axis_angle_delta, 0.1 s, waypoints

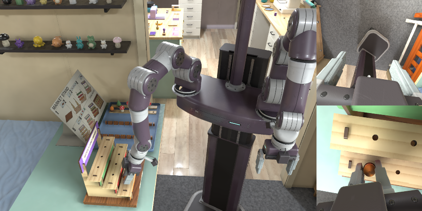R 423 -299 97, 26 -29 -92, -72 -69 2, 26. L 268 253 312, 0 0 -100, 43 -90 0, 94. Base. Camera 999 247 1054, -69 -43 -59, -51 86 -4

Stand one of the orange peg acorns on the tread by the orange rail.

right position: 0.0 0.0 0.4; rotation: 0.97 0.24 0.05 0.7; gripper: 0.0
left position: 0.1 -0.1 0.0; rotation: -0.57 0.30 -0.76 0.3
base: 0.0 0.0 0.0
